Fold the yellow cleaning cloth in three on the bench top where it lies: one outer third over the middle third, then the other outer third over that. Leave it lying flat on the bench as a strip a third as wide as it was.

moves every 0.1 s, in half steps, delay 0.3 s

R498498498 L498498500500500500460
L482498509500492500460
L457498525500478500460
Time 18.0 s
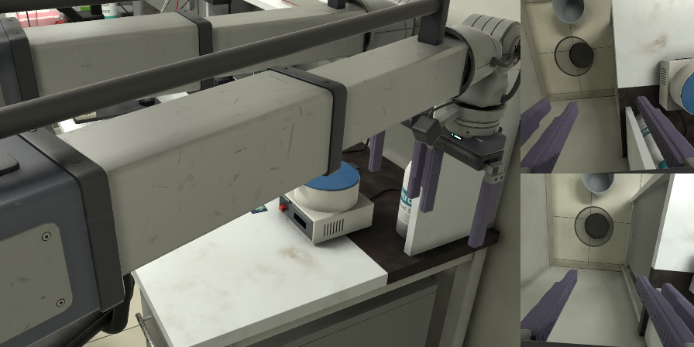C529 R559606404500600500453500588080e541543386 L546606433500600500453500589080e524543421

L429496544500468498500
R498496500 L411496555500464498460
L401496561500464498464
L399498561500464500500
L401498561502464500500
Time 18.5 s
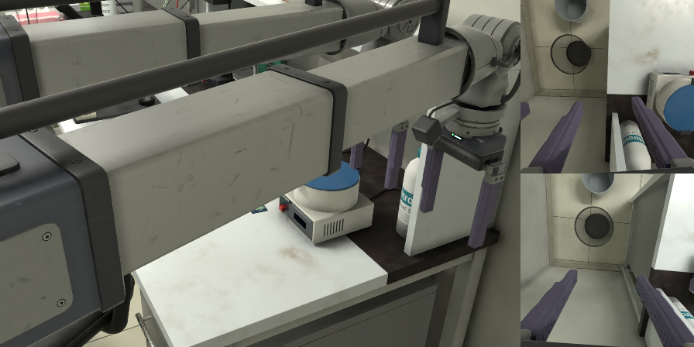C529 R559606404500600500453500588080e541543386 L534606441501600500438500579056e513543427

L399498563502464500500
L401498561500464500500
L401498561500464500500
L401498561500464500500
L401498563502464500500
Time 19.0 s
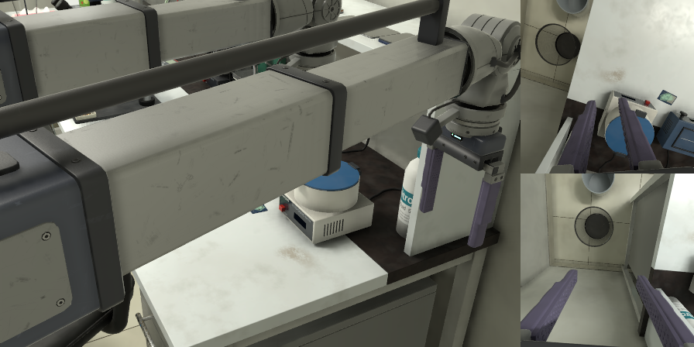C529 R559606404500600500453500588080e541543386 L510606456501600500417501556029e490543439

L401498561500466500500
L399498563500464500500
L399498561500464498500
L401498561502464498500
L401498561502464500500
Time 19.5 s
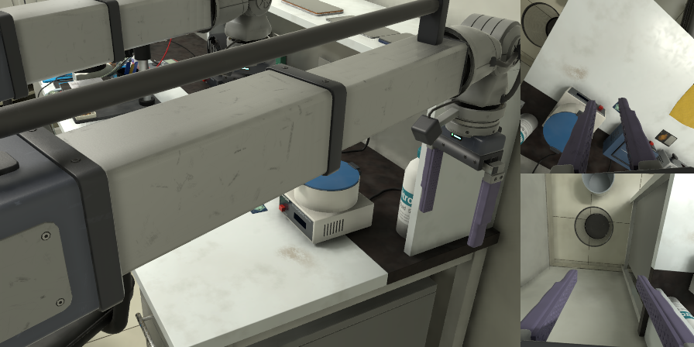C529 R559606404500600500453500588080e541543386 L486606472502600500404502528029e469543452

L401498563500464500500
L401498561500464500500
L401498561500464500500
L399496561500464500500
R500498498 L401496563500464500500
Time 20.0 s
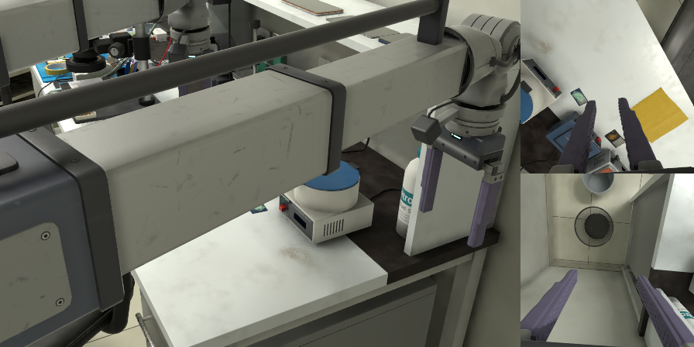C529 R559606404500600500453500588080e541543386 L462606487503600501400503498029e448543464

L399496563500464498500
L401496561500464498500
L401496561500464500500
L403496562500466500500
L408496557500466500500
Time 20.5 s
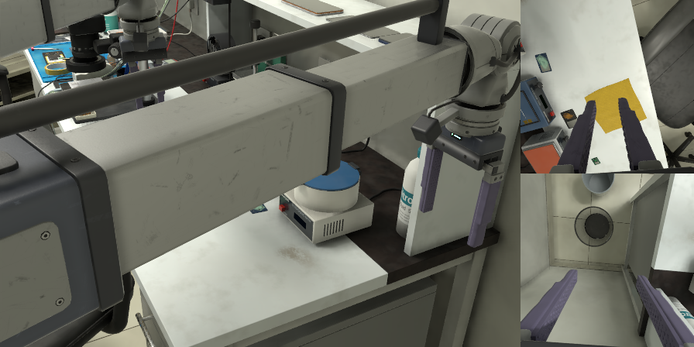C529 R559606404500600500453500588080e541543386 L437606503504600501406504467029e427543478

L418496550500464500500
L445496533500472500500
L473496515
L494496501502496500500
hold
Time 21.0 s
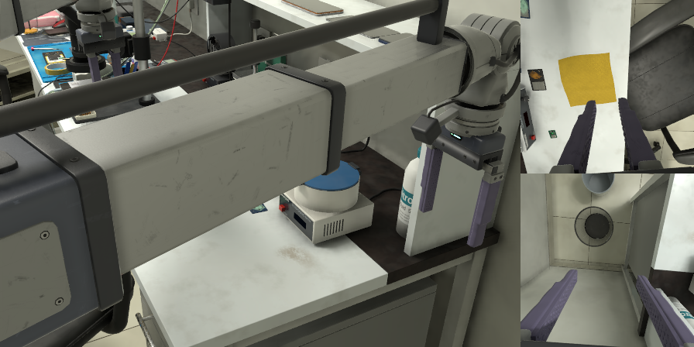C529 R559606404500600500453500588080e541543386 L416606516504600502419504442029e409543490

hold
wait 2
R500500498 L500500498
R500510498e500512500 L500508498e502512500
R500522498e500524500 L500520498e500524500
R500534498e500536500 L500534498e500536500
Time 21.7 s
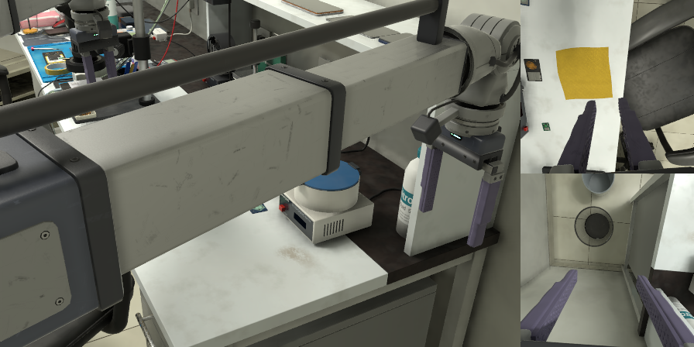C529 R559606404500600500453500588080e541543386 L416606516503600503420504440029e409543490

R500546498e500544500 L500544498e500544500
R500554498e500548500 L500554498e502548502
R498562498e498550500 L500560498e502550502
R498562498e498548500 L500560498e502548502
R500560498e500550500 L500558498e500550500
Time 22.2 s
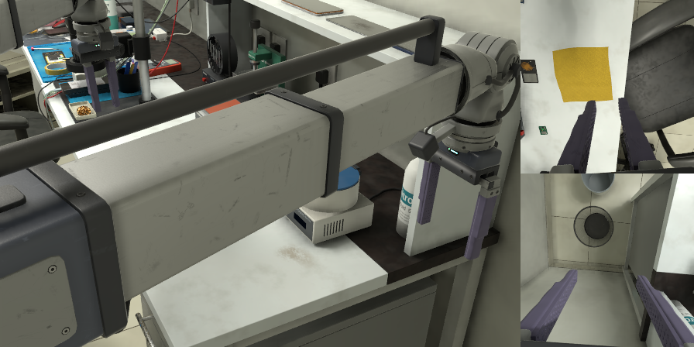C529 R559614404500600500453500588080e541552386 L416614516503600503420504441029e409552490

R500562498e500548500 L500560498e500548500
R500560498e500548500 L500560498e500548500
R500560498e500548500 L500558498e500548500
R500562498e500550500 L500560498e500550500
R500560498e500548500 L500558498e500548500
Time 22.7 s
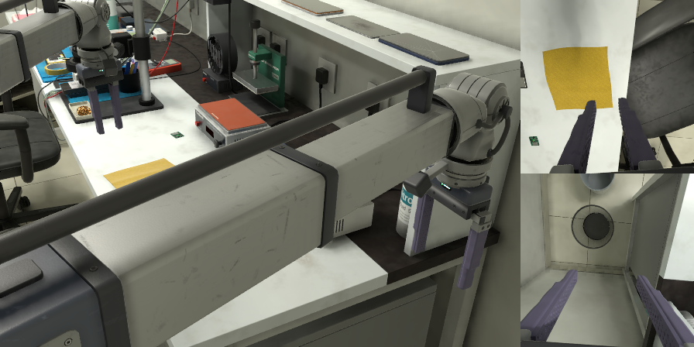C529 R559626404500600500453500588080e541565386 L416626516503600502420504441029e409565490

R500560498e500548500 L500560498e500548500
R500560498e500548500 L498558498e500548500
R500560498e500548500 L498560498e500548500
R500560498e500548500 L500558498e500548500
R500560498e500548500 L500558498e500548500
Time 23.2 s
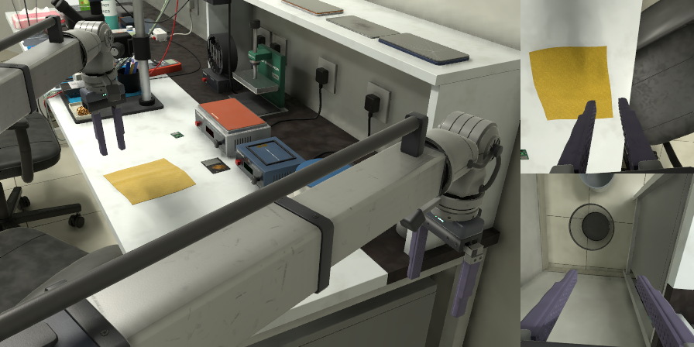C529 R559639404500600500453500588080e541577386 L416639516503600502420504441029e409577490

R498554498e498548500 L500554498e500548500
R498546498e498548500 L500544498e498548500
R500530498e500534500 L500530498e500534500
R500514498
R500500498
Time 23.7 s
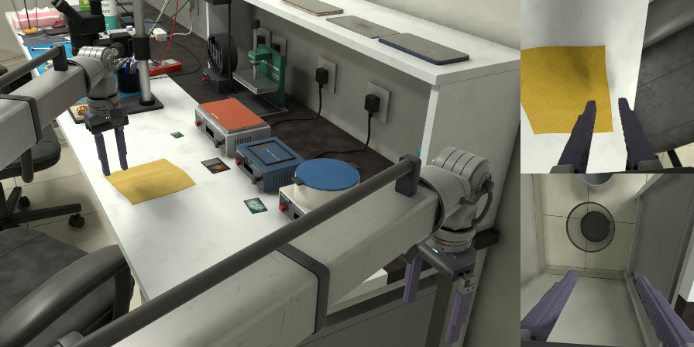C529 R559651404500600500453500588080e541590386 L416651516503600502420504441029e409590490

hold
hold
hold
L507498497500502500500
L513498496
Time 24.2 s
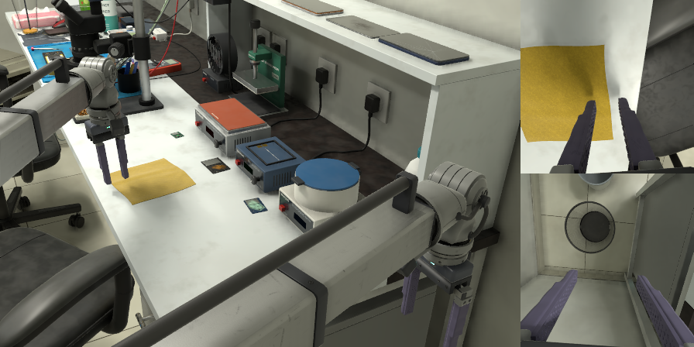C529 R559654404500600500453500588080e541591386 L416654516503600503420504441029e409591490

hold
hold
L500496498
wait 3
L500498498
R500508498e500510500 L500506498e500510500
R500520498e500524500 L500520498e500524500
R500532498e500534500 L500530498e500534500
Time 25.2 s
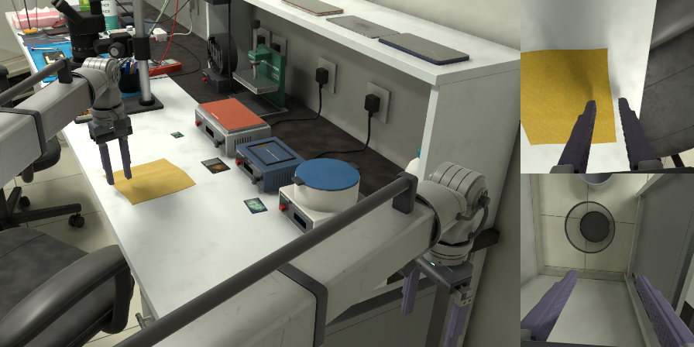C529 R559654404500600500453500588080e541592386 L417654516503600502419504441029e410592490

R500528498e500530500 L500528498e500530500
R500516498e500518500 Le500518500
Re500506500 L500502498
hold
hold
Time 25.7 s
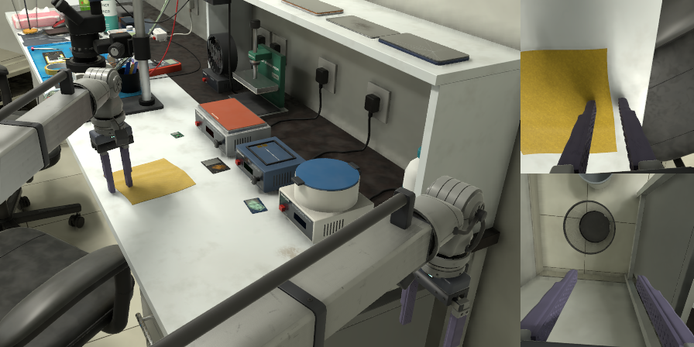C529 R559660404500600500453500588080e541597386 L417660516503600502419504441029e410597490

hold
R500500498 L500500498
R500502498
hold
hold
L500500498500500498471
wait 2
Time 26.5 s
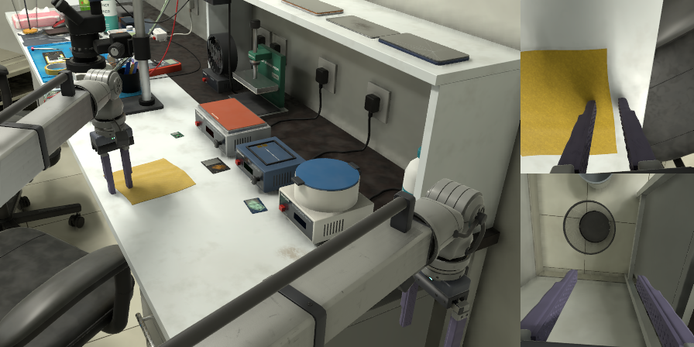C529 R559660403500600500453500588080e541598386 L417660516503600502419504441029e411598490

hold
hold
R500500502
hold
L498500500
hold
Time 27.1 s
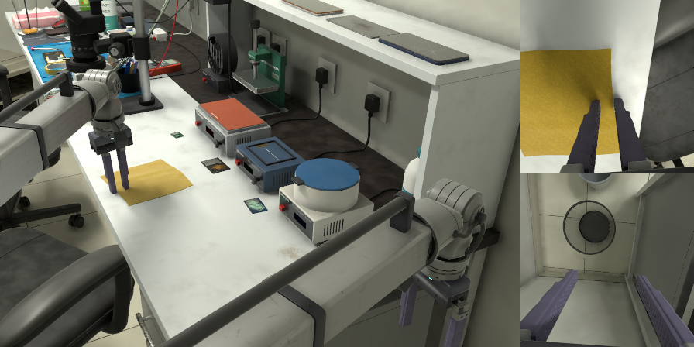C529 R559660403500600500453500588080e541598386 L418660516504600503419505441009e410598490

R500500500
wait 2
L496500497489500514500
L494498497481500527500
L494494497473500536500
L494488497473500536500
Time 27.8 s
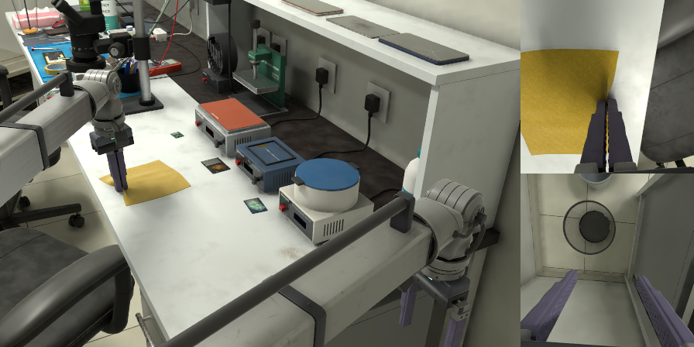C529 R559660403500600500453500588080e541598386 L418660516502600502419503441002e411598491

L498480500473500538500
L504470503473500538500
L513462508477500538500
L518458513483502538500
L527460517497504538500
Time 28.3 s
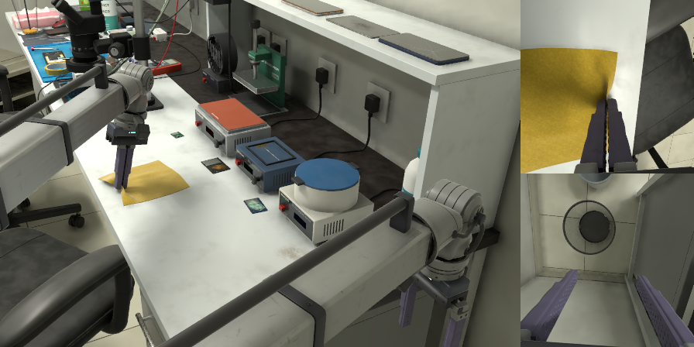C529 R559661404500600500453500588080e541598386 L418658516474594480423467445002e427598504

L533464522508506536500
L538478525
L540494528504502503500
L531510522499498486500
L524520514498496475500
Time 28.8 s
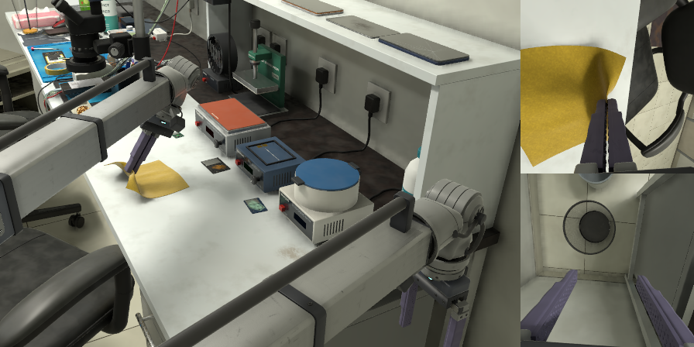C529 R559661404500600500453500588080e541598386 L425650521448583479435445448002e448598511

L516522511497496471500
L514520511497496471500
L509510506
L504502501499498492500
hold
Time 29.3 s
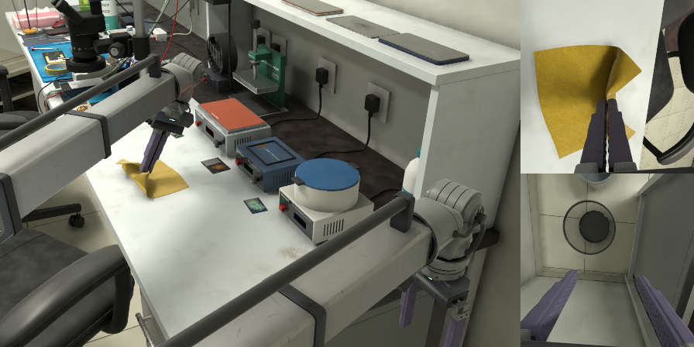C529 R559661404500600500453500589080e541598386 L430655526464590476427457447002e444598517

hold
hold
hold
hold
hold
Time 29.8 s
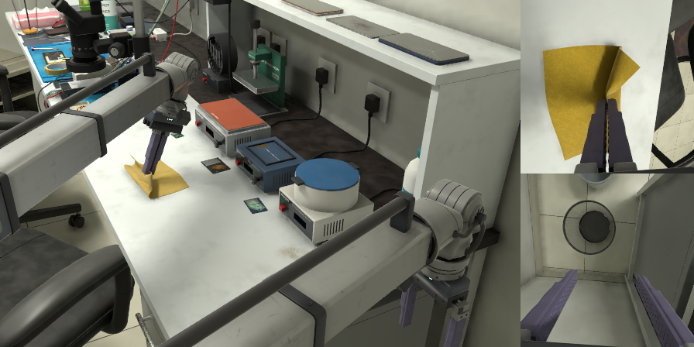C529 R559661404500600500453500588080e541598386 L431655526467591475426459447002e443598518

hold
hold
L497498495504500501500
L495498495506502501511
L495498495
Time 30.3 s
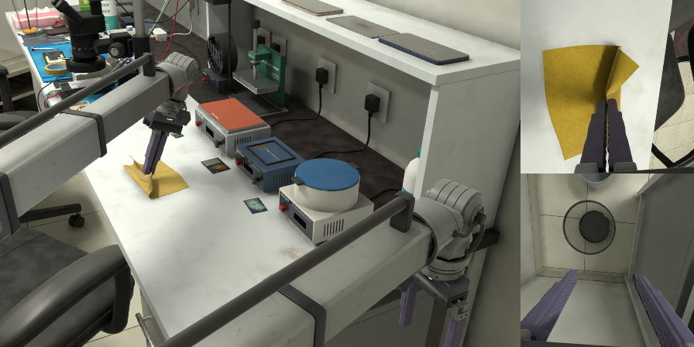C529 R559661404500600500453500588080e541598386 L431655526467591475426459447002e443598518

hold
hold
hold
hold
hold
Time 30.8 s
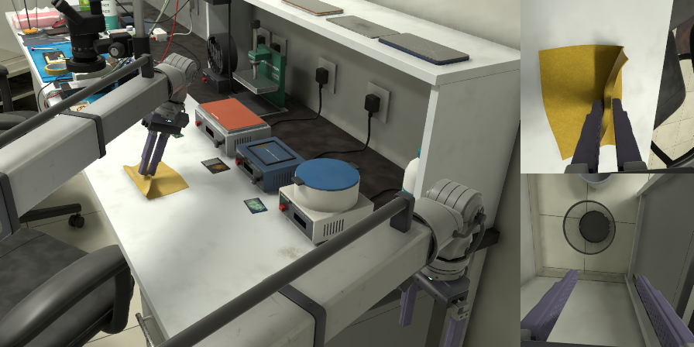C529 R559661404500600500453500588080e541598386 L430656526467592478426460446013e442598516

hold
hold
L515496507
L530496516500502500517
L548498527500504498500
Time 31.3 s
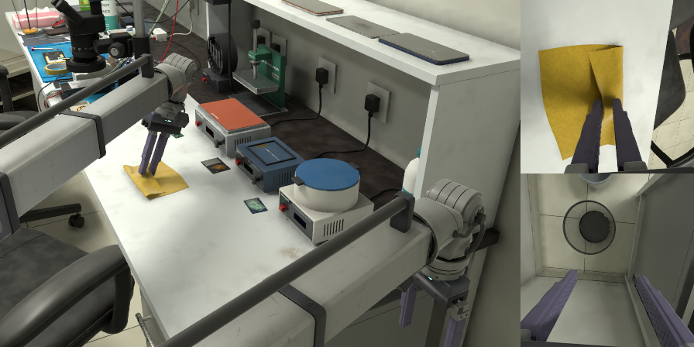C529 R559661404500600500453500588080e541598386 L430656526467592478426460446013e442598516

L553500532501506494500
L553506532506504487500
L546512529509504481500
L529516518515502474500
L517514509518502471500
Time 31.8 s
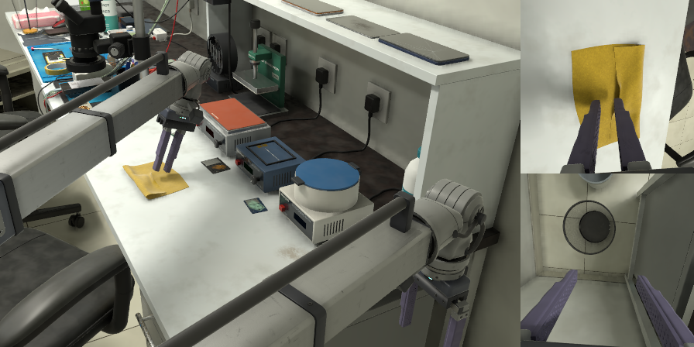C529 R559661404500600500453500588080e541598386 L441657532469593480423463448026e450598521

L504510501519500473500
L502508500516500477500
L502506500511500482500
L502504500509500485500
hold
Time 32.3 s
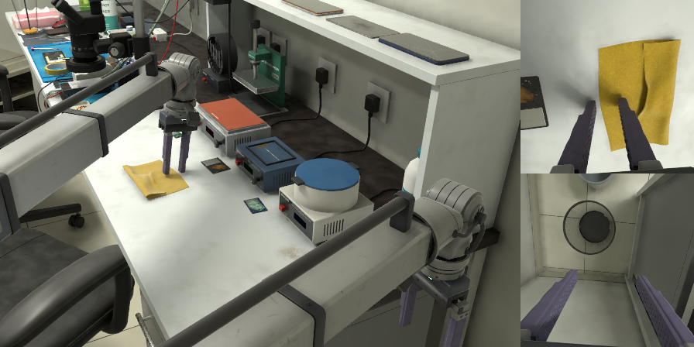C529 R559660403500600500453500588080e541598386 L444660535490599494417488446029e442598516

hold
L504500501
hold
hold
L504500501500500502470
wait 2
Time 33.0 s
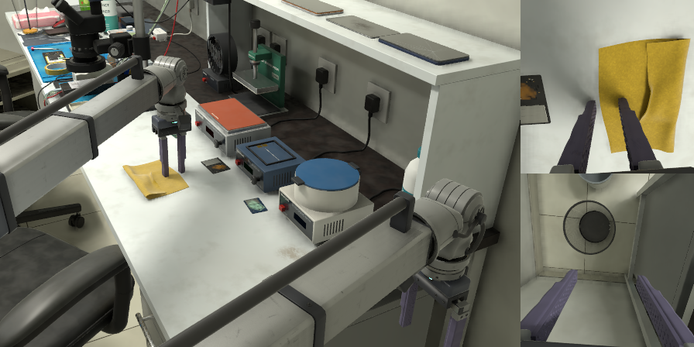C529 R559660403500600500453500588080e541598386 L444660535497600498416496445029e438598513

hold
hold
hold
L502500500
hold
hold
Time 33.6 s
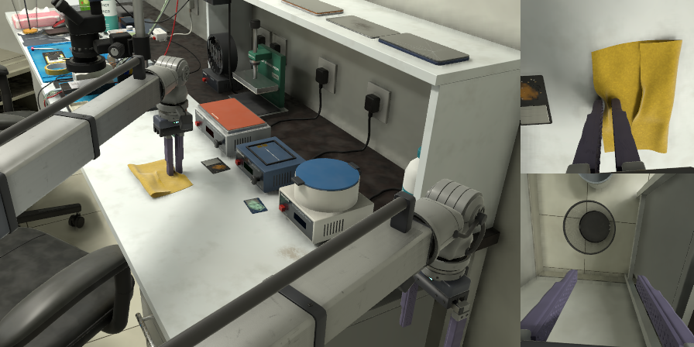C529 R559660403500600500453500588080e541598386 L445660535496600498417496445004e439598513

hold
L502500500507500485500
L502498500515500472500
L502494500523500464500
L502488500523500464500
L500480500523502462500
L496470497523502464500
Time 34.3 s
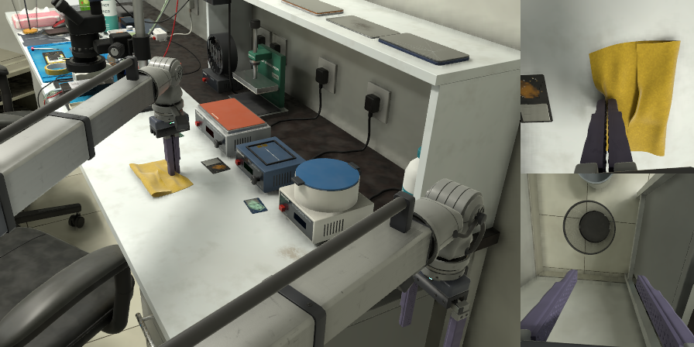C529 R559660403500600500453500588080e541598386 L445660535507600504417508445002e431598507

L489462492523500464500
L484458489523500464500
L476456486520502467500
L471456481519502471500
L464464475516502479500
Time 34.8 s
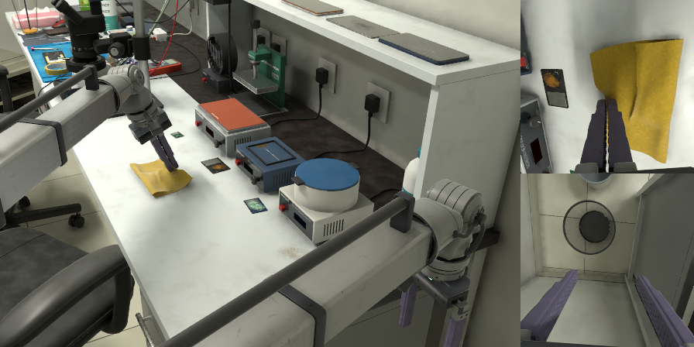C529 R559661404500600500453500589080e541598386 L444655534536591522424543450002e414598495

L455474469511502486500
L455494469502504498500
L460512474496504511500
L471526482490502521500
L480528486487500524500
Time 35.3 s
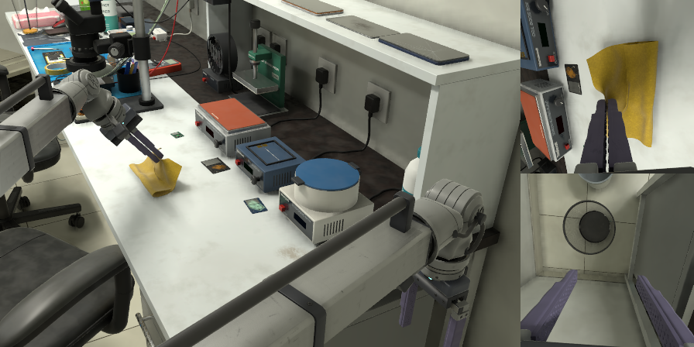C529 R559661404500600500453500588080e541598386 L435647529553578532433562458002e398598483

L489520492491500517500
hold
hold
L500496498500500500500
hold
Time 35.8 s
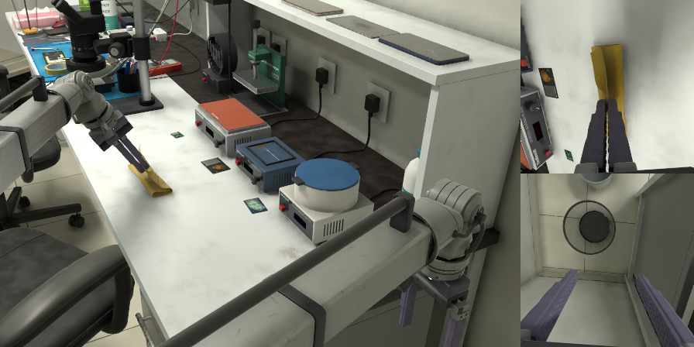C529 R559661404500600500453500588080e541598386 L429653526542587526425549455002e400598485

hold
hold
L500510498494500513500
L502522498486500524500
L502528498480502531500
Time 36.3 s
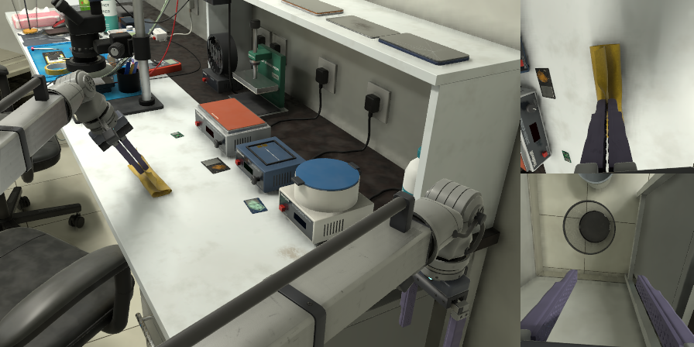C529 R559661404500600500453500588080e541598386 L429653526542587525425549455002e400598485

L500522500482500529510
L498512498488500520500
hold
L498498498
hold
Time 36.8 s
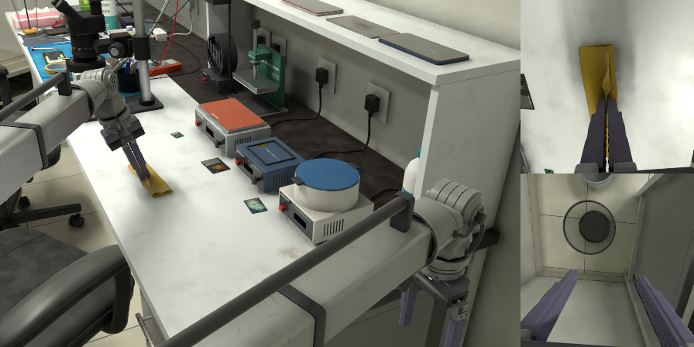C529 R559661404500600500453500588080e541598386 L429659526523596514417527451002e410598492

hold
hold
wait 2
L500488498508500489500
L500478498514500476500
L491468492520500469500
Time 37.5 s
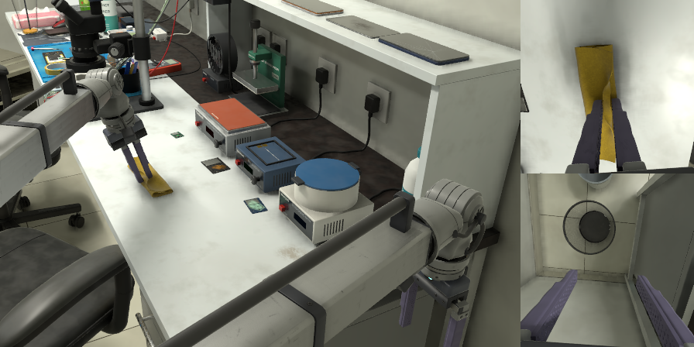C529 R559661404500600500453500589080e541598386 L429659526522597513417526451012e411598493

L486464489518500469533
L477464484517500473500
L469466482514500476540
L464468477514500480540
L465470477511500482540
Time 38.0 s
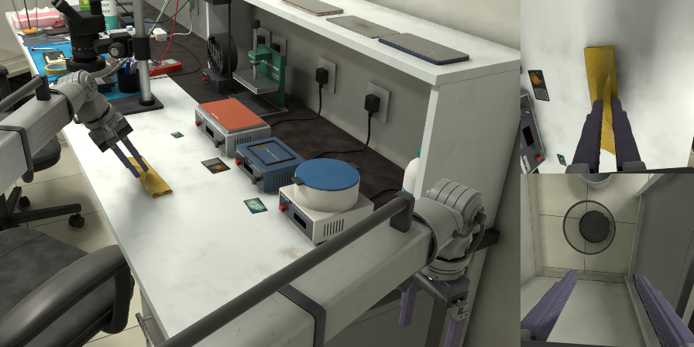C529 R559661404500600500453500588080e541598386 L427653524543587526425550456012e397598483

L477480484506500489540
L489490492503500494540
L500496498500500500533
L502496498500500500500
hold
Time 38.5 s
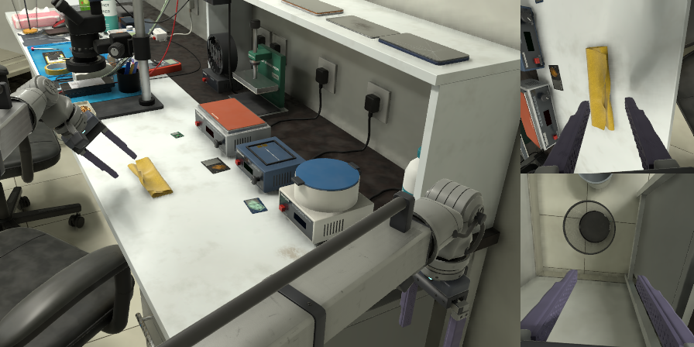C529 R559661404500600500453500589080e541598386 L420648520553579532432562460056e386598475

L500496498
R500496498
R500484498e500486500 L500484498e500486500
R500468498e500470500 L500466498e500470500
R500450498e500456500 L500448498e498456498
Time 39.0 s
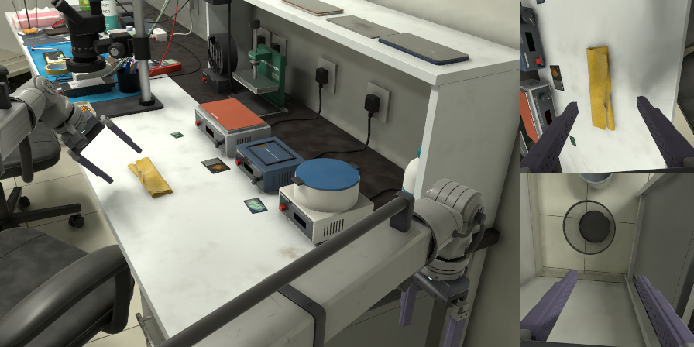C529 R559661404500600500453500588080e541598386 L420647520553579532432562460080e386598475

R500442498e500452500 L498440498e496452497
R500440498e500450500 L498440498e496450497
R500446498e500450500 L500446498e500450500
R500458498e500460500 L500460498e504460503
hold
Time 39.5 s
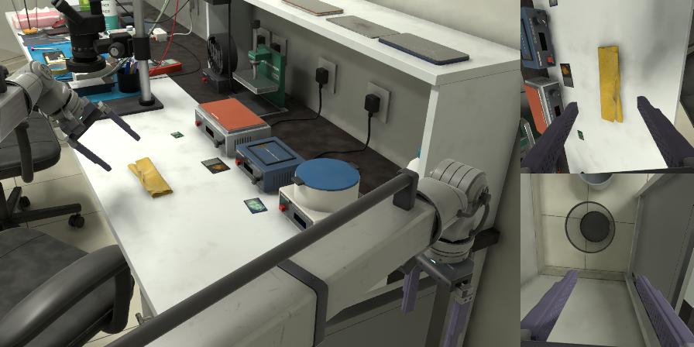C529 R559651404500600500453500588080e541588386 L420637520553578532433562460080e386588475

hold
hold
hold
hold
hold
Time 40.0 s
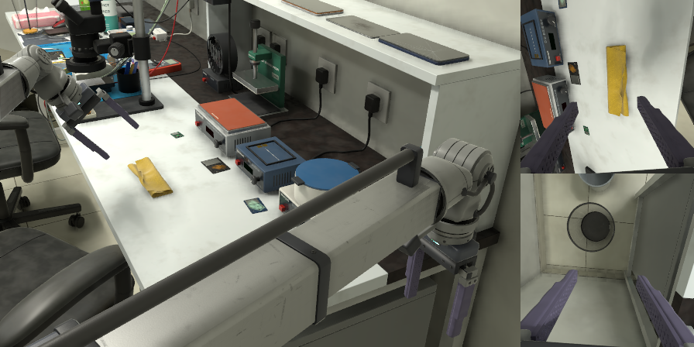C529 R559646404500600500453500588080e541583386 L420633520553579532432562460080e386583475

hold
hold
hold
hold
hold
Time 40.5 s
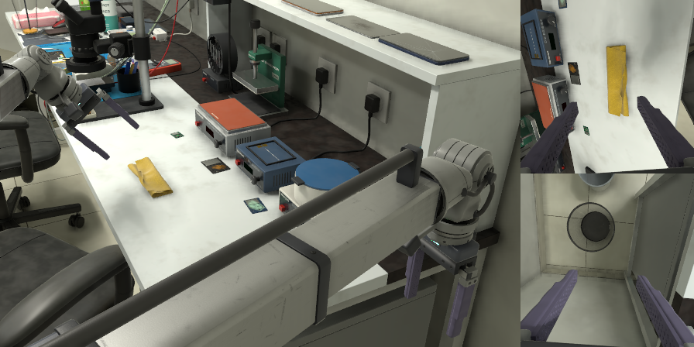C529 R559646404500600500453500588080e541583386 L420633520553579532432562460080e386583475

hold
hold
hold
hold
hold
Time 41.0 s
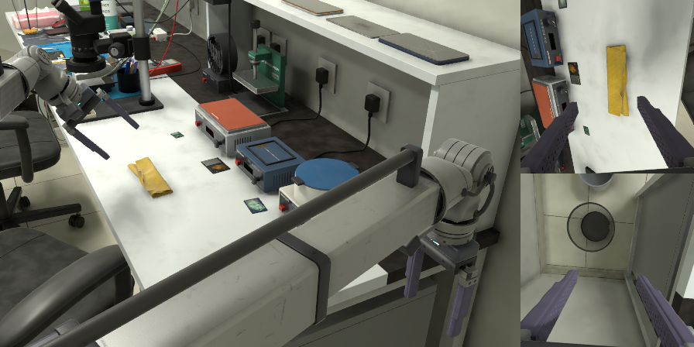C529 R559646404500600500453500588080e541583386 L420633520553579532432562460080e386583475

done
